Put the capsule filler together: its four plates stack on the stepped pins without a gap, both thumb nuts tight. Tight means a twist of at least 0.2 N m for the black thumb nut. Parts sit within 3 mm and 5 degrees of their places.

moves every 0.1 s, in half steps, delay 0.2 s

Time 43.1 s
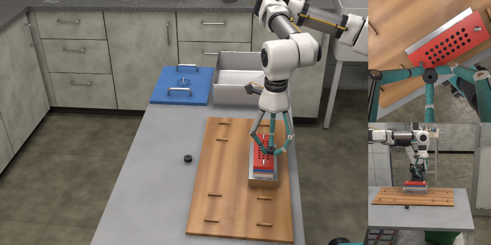C534 R553690499500600500592500539020t500484699i514509699m485509699e566616590

R484510491500392500500e491532494
R490510492500424500500i484492494m515493495e493524497
R495504495500456502500e498512500
hold
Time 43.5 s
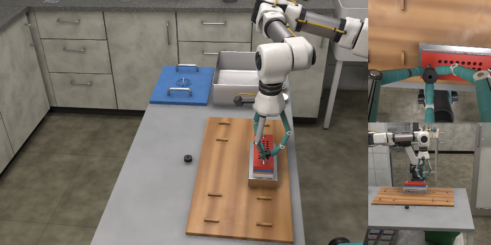C534 R550692498500600500557500582020t500484699i514509699m485509699e564621588

hold
R502500498500498500500
hold
hold
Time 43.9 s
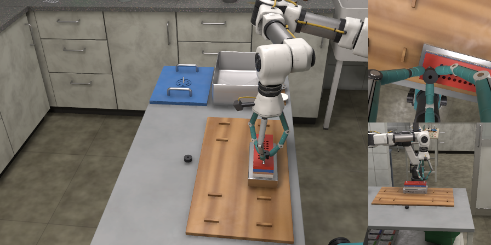C534 R549692497499600500540500592020t500484699i514509699m485509699e563622588

hold
R502500498
R500504498
R499510496
R499512496500498500500
R502512498
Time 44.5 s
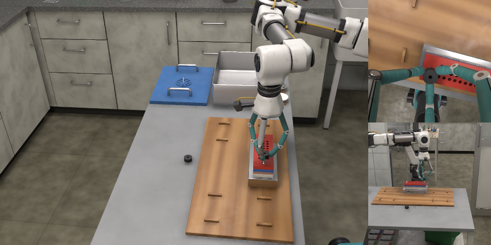C534 R549693497500600500540500592020t500484699i514509699m485509699e563623588

R502512498
R504512499
R504512497500498500500
R502510498
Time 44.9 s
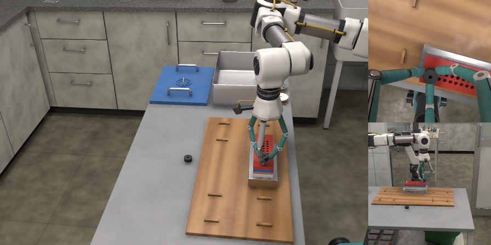C534 R549695497500600500539500592020t500484699i514509699m485509699e563624587

R502504498
hold
hold
R502500500500550500500t500511496i483490493m518492494
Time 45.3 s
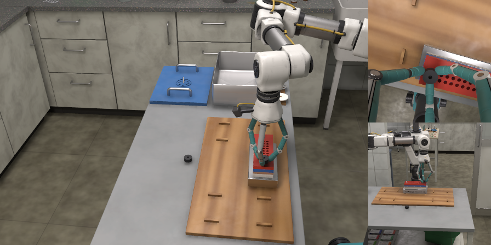C534 R549697497500600500539500592021t500484699i514509699m485509699e563625588

R502500500500600500500e505484503
R502500500500640500500i482491493
R502498500500656500500t500509497i483494494m514491495
R502500502500662500500t500507498i486497495m510492496e507474503
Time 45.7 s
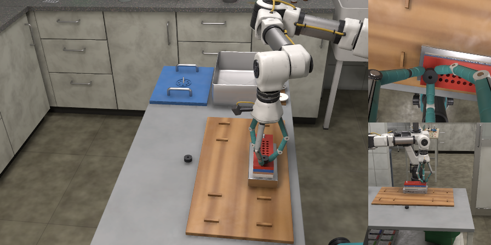C534 R549697497500600500556500583020t500485698i515507699m486510699e563625588

R502500502500664500500t500508497i483496494m512490495
R502498502502664500500t500510497i482495493m514489494
R504498499502666500500t500512496i481493493m517489493e506474499
R504498499502666500500
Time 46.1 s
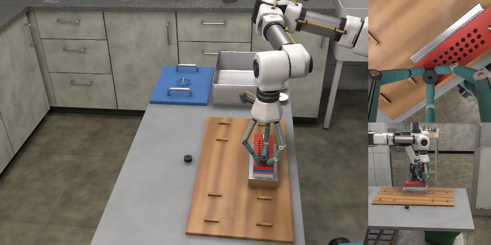C534 R549697497500600500599500511020t500484698i514508699m485510699e564620588

R504498499500666500500t500511497e508470501
R504500499500664500500
R504498497500664500500
R504498497502664500500e508472497
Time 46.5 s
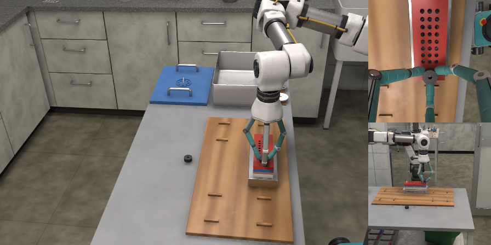C534 R549697498500600500571500429020t500484698i514508699m485509699e565616588

R506498497502664500500
R504500497500666500500i481494494m516489494e511462494
R503498495500666500500
R503500495500666500500
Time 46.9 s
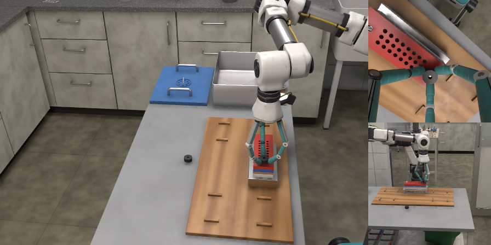C534 R549697498500600500489500401020t500484698i514508699m485510699e566612587

R503500495500664500500e510466490
R501500496500664500500
R501498496500664500500
R501498496500666500500e514462485
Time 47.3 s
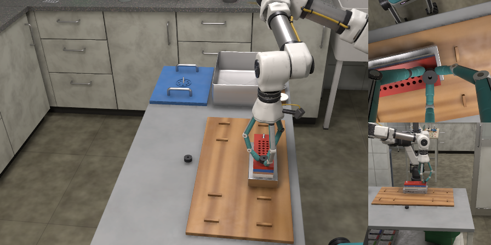C534 R549697497500600500415500447020t500484698i514508699m485509699e568606585

R501500496500666500500
R501498496502666500500e517454481
R500500498500656500500
R500500498500614500500
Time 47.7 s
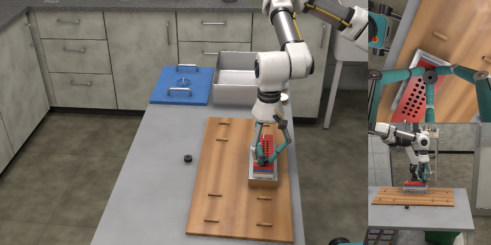C534 R549697497500600500405500533020t500484698i514509699m485509699e570599583

R502498498500566500500
R502500498500530500500
Ri480494493m517488493
hold
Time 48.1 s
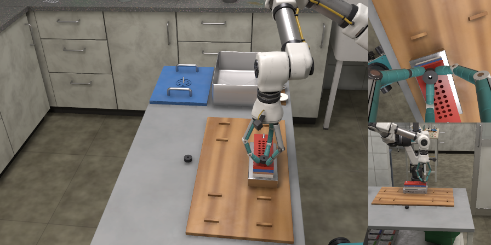C534 R549697497500600500448500585020t500485698i514509699m485510699e572594580

hold
hold
R502498498t500508497i486495495m513492495
R502496498500492500500t500503500i495498499m505497499
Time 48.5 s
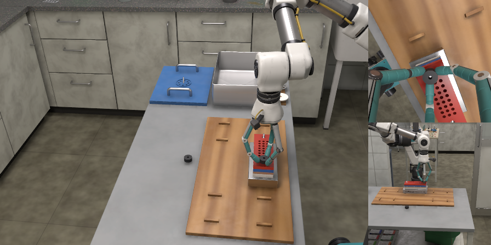C534 R549697497500600500452500588020t500485698i513509699m485509699e572594580

R502498500500450500500t500499500i501500500m500501500e495514509
R502498500500402500500t500499500m499501500
R502498500500364500500t500498500i502501500m499501500
R502498500500346500500t500498500m499501500e483544521
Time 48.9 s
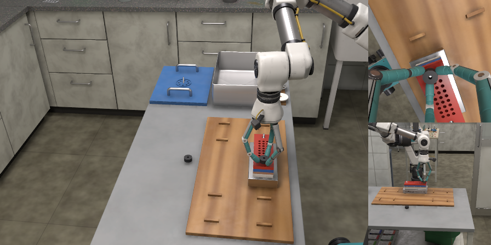C534 R549697497500600500447500584023t500484699i514510699m483510700e572594580

R502496500500338500500t500497500i503501500m498501500
R502496500500336500500i503501500e487540521
R502496500500336500500t500498500
R502498500500336500500t500498500e488538514
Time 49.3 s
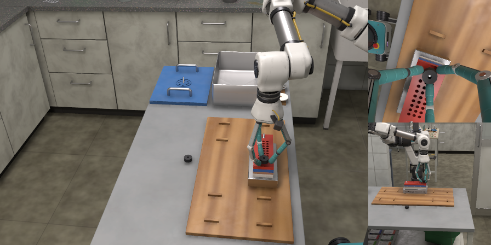C534 R549697497500600500403500523028t500481699i517511700m481511700e569600583

R502498500500334500500i501500500
R504498497500334500500t500499501
R502498498500334500500e490538510
R502500498500336500500
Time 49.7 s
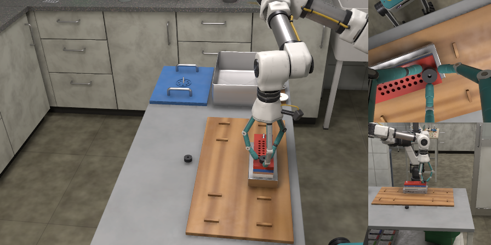C534 R549697497500600500421500438032t500478699i519512700m480511700e567606585

R502498498500336500500
R502498498500336500500e492534510
R502498498500336500500
R502498498500336500500e495526505
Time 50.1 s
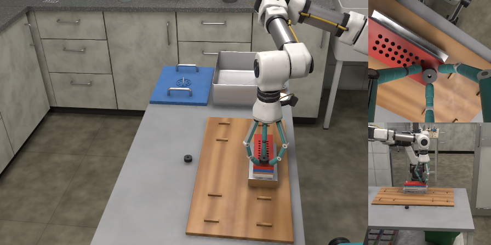C534 R549697497500600500499500400033t500478700i519512700m480511700e566612587

R504498497500336500500
R504498497500334500500
R504500497500334500500e495528505
R502500500500334500500
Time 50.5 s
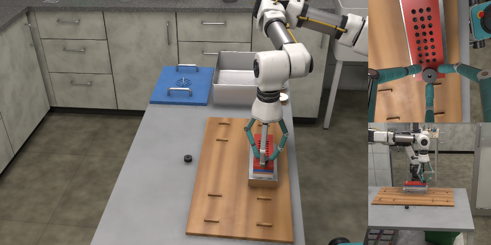C534 R549697497500600500570500428033t500478700i519512700m480511700e565617587

R502498500500336500500
R502498498500336500500e495530505
R502498498500336500500
R502498498500344500500e497524505
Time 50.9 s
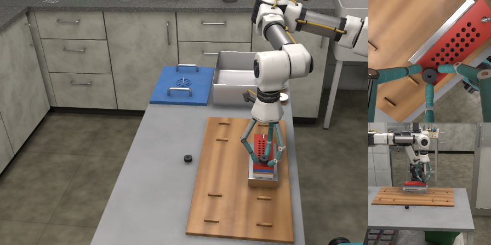C534 R549697497500600500598500521033t500478700i519512700m480511700e564621588

R502498498500384500500
hold
hold
R502500498500490500500
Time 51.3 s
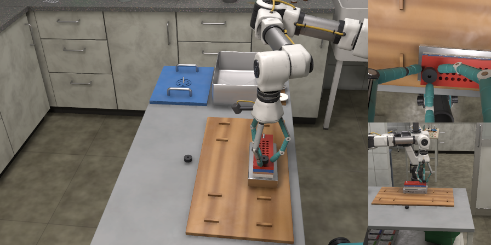C534 R549697497500600500556500583033t500478700i519512700m480511700e563625588

hold
hold
hold
Rt500504500i498498500m503498500
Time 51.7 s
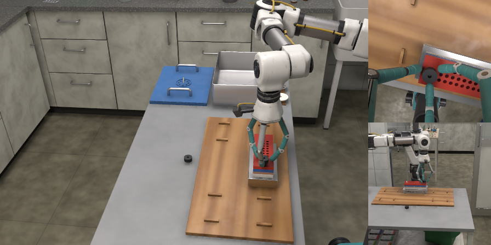C534 R549697497500600500539500592033t500478700i519512700m480511700e563626588

R502498500500510500500t500509500i493495500m508496500
R502498500500550500500t500512500i490494500m511494500
R502498500500598500500t500502499i499499499m502499499e505482507
R504498499500636502500t500506496i493497496m506495496
R502498500500654502500t500511494i486493493m513491493
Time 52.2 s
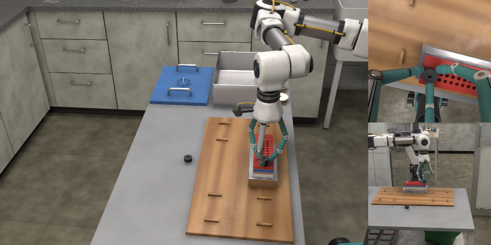C534 R549697497500600500545500589022t500483701i516509700m485509701e563626588

R502496498500660500500t500514495i483492494m515489494
R502496498500664500500i484493495m515490494e506474499
R504496497500664500500
R504496497500664500500
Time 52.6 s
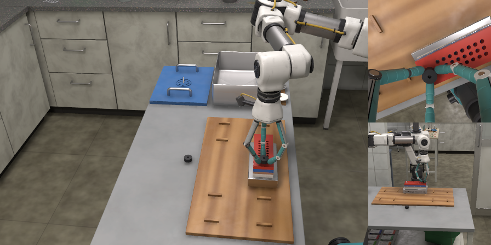C534 R549697497500600500594500533021t500484699i515507699m486509699e563622588

R504496497500664500500t500512496i484494494m515489494e506476497
R502496498500666500500
R502496498500666500500e508468499
R504496497500666500500
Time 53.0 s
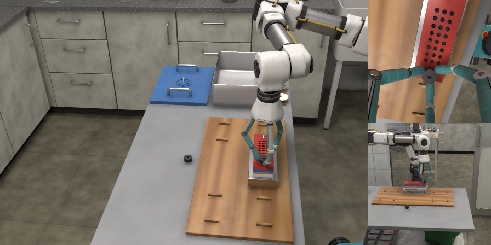C534 R549697497500600500585500447020t500484699i515508699m486509699e564618588

R502496498500664500500e509464494
R502496498500664500500
R502496498500666500500
R502496498500666500500e510470496
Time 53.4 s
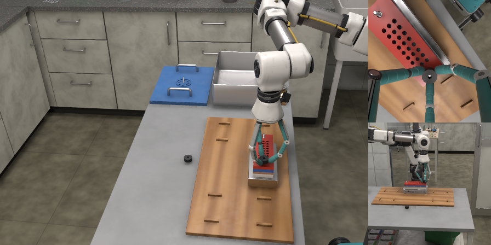C534 R549697497500600500522500403020t500484699i515508699m486509699e565613587

R502496498500666500500i483494494m514488493
R502496498500664500500e512460490
R502496498500664500500
R502496500500666500500
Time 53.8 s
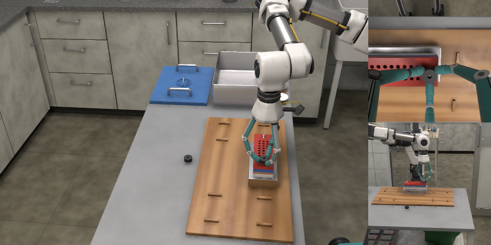C534 R549697497500600500429500429020t500484699i515508699m486509699e567608586

R502496500500666500500e514462489
R502496500500666500500
R502496500500664500500e518456485
R502496500500656500500
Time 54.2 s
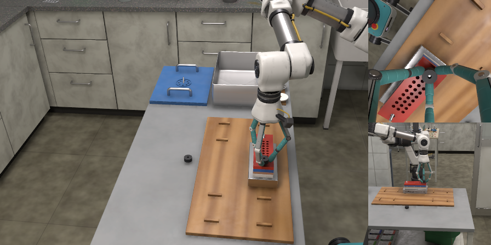C534 R549697497500600500401500511020t500484699i514508699m485508699e569602584

R502496500500616500500
hold
Rt500510497i487495495m513491495
Rt500508498i490497497m510492496
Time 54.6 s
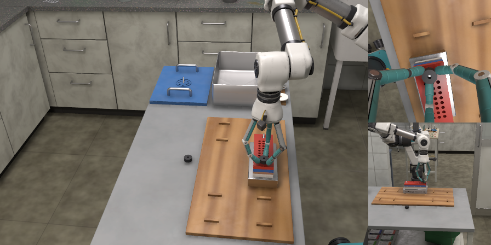C534 R549697497500600500441500581020t500484699i514508699m485508699e571595582

hold
hold
Rt500506498i492498497m508494497
R504494499500492500500t500502499i497499499m503498499
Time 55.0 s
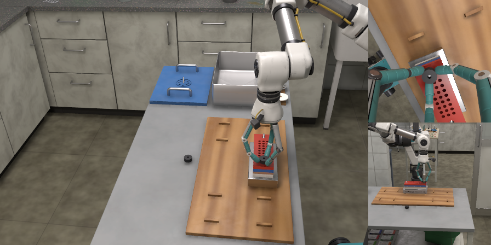C534 R549697497500600500452500587021t500483699i515508699m485508699e572594581

R504496499500452500500t500499500i501500500m499500500
R504496497500402500500t500499500i501501500m499501500e488528512
R504498497500364500500t500499500i501501500m498501500
R502498498500346500500t500498500i502501500m498502500e484540513
R502500498500340500500
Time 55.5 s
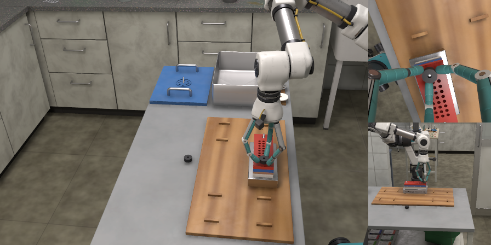C534 R549697497500600499435500576024t500481699i516509699m483508699e571596582

R502498498500336500500
R502498500500336500500t500498500i501501500e486542513
R502498498500336500500i501501500m499501500
R502498498500336502500i501501500
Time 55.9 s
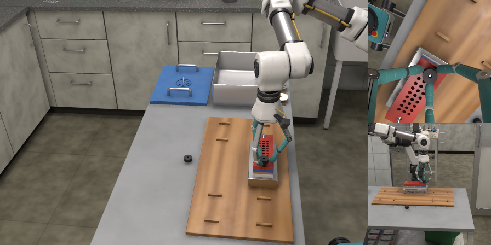C534 R549697497500600500400500501029t500479699i518510699m482510699e569603585

R502500498500336502500i501500500e490538512
R502498498500334500500
R502498498500334500500t500499500e491534508
R502498498500334500500
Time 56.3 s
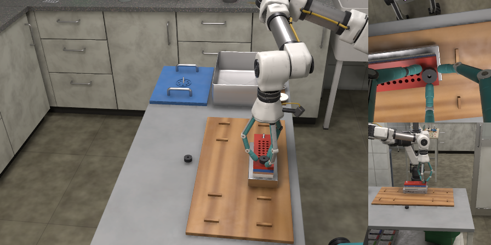C534 R549697497500600500437500422032t500478699i519511699m481511699e567609586

R502498498500336500500e493530505
R504498499500336500500
R502498498500336502500
R502498498500336502500e494528503
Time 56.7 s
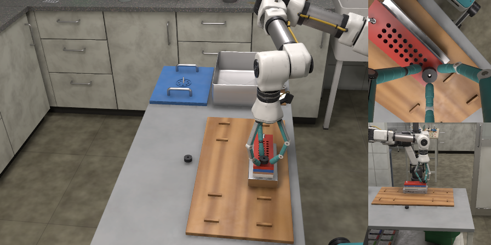C534 R549697497500600499522499402032t500477699i519511699m481511699e565614587

R502498498500336502500
R504498497500334500500
R504500497500334500500e495530505
R502500498500334500500
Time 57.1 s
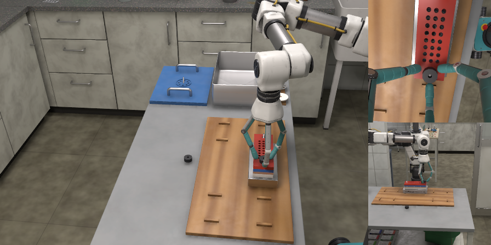C534 R549697497500600500590500456032t500477699i519511699m481511699e564618588

R502498500500336500500e497524505
R502496500500336502500
R502498500500344500500
R502498498500384500500e499514504
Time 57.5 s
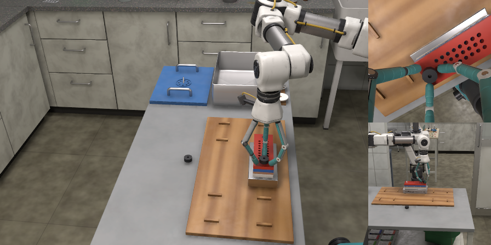C534 R549697497500600500590500543032t500477699i519511699m481511699e563623588

hold
hold
hold
hold
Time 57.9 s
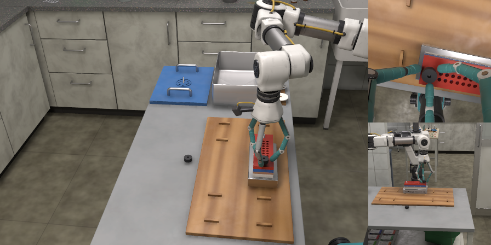C534 R549697497500600500543500590032t500477699i519511699m481511699e563625588

hold
Rt500502500i498499500m502499500
R502498498500508500500t500507500i493496500m506496500
R502498498500550502500t500511500i490495500m510494500
R502498498500598502500t500511500i491495500m509495500
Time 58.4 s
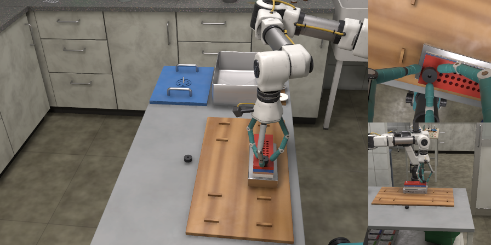C534 R549697497500600500539500592032t500477699i519511699m481511699e563625588

R504498497500636500500t500501499i496498498m504497498e505482503
R502500500500654500500t500506497i489494495m510493495
R502500500500660500500t500511494i482491491m515489492
R502500498500664500500t500512495i482492493m515489493e504480501
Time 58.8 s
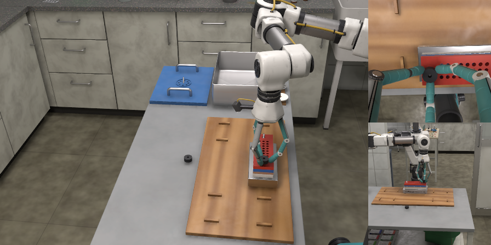C534 R549697497500600500572500569022t500483700i516509701m486510700e563624588

R502498498500664500500
R502498498500664500500i484492494e506474497
R502498498500664500500m514489494
R502496498500666500500e508468499
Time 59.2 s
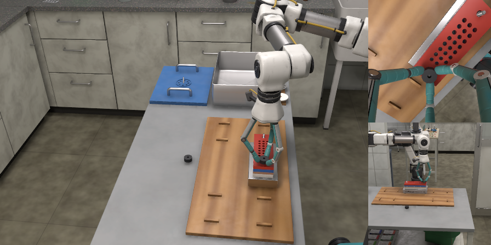C534 R549697497500600500599500489020t500483698i514508699m486509699e564621588

R502498498500666500500
R502498498500666500500
R502498498500664500500e508472499
R502498500500664500500
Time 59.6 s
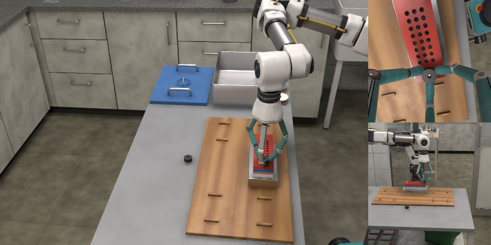C534 R549697497500600500553500415020t500483698i514508699m486509699e565616587

R502498500500664500500e510468498
R502498500500666500500
R502498500500666500500t500511497m514488494e511464492
R502498498500666500500
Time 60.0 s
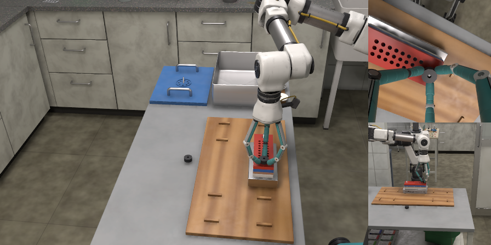C534 R549697497500600500468500405020t500483698i514508699m486509699e566611587

R504496499500666500500
R504498499500664500500e513464492
R504498499500664500500
R504498497500664500500e516456487
